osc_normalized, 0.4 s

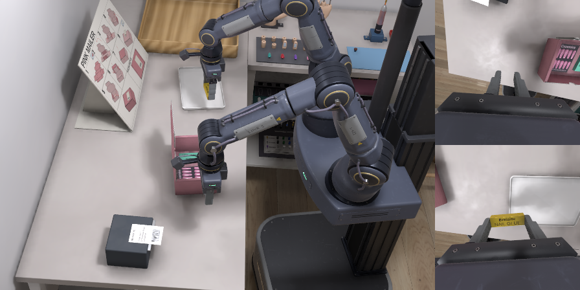R 434 -283 101, 0 -1 -100, 8 -100 1, 69. L 506 206 136, 0 0 -100, -2 -100 0, 26. Base. Camera 705 1253 1393, -14 -69 -71, -99 15 5

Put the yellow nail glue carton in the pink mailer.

[0.136, 0.558, -0.005, 0.007, -0.004, -0.067, -0.22, 0.000, 0.000, 0.000, 0.000, 0.000, 0.000, 0.52, 0.000, 0.000, 0.000]
